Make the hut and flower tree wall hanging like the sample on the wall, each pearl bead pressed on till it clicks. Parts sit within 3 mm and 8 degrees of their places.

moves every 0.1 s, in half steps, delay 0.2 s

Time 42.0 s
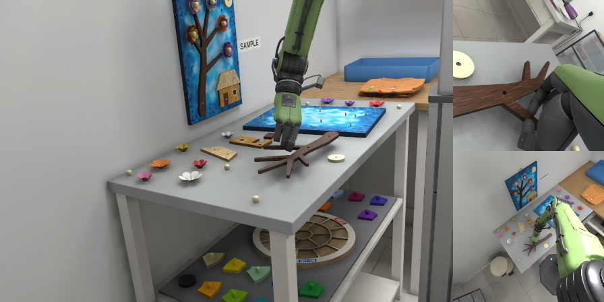C519 R527591497480598502493500400000t517535606i519557608m506544568r490540561e559477514

R416474463500500498500t501506497i501494496m500500497r500501498
R417474461i501495497m500500497r500501498
R419474460502502500500t500504499i500496498m500501498
R422472458i501496498r500501499
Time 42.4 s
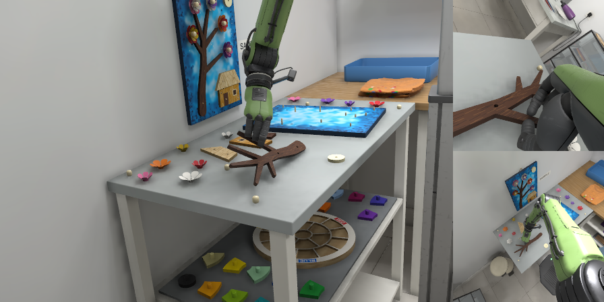C519 R509585490481598502495501400001t518535606i519557607m506544565r490541558e545471513

R423470454m500501499r500501499
R424466450500502500500
R428464449
R430464450
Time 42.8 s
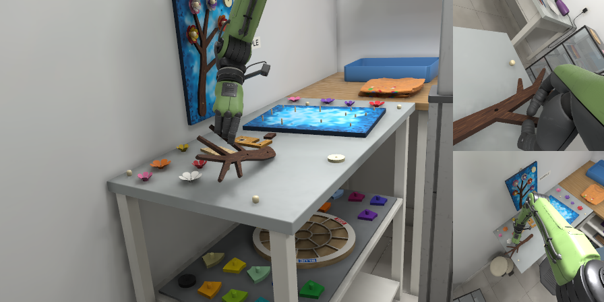C519 R492579481481598503494502400001t517535607i519557608m506545563r490543556e533467509

R438466452501502502500
R461478468
hold
hold
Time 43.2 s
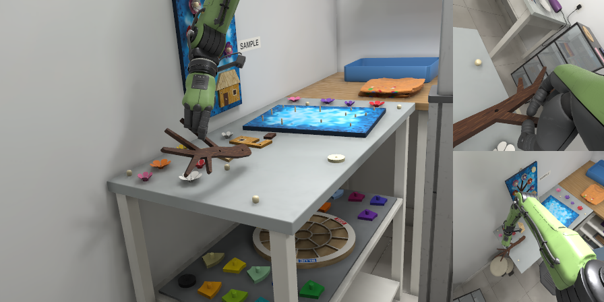C519 R478572471481598504493503400001t517535607i519557608m506545563r490543556e522462503

hold
hold
hold
hold
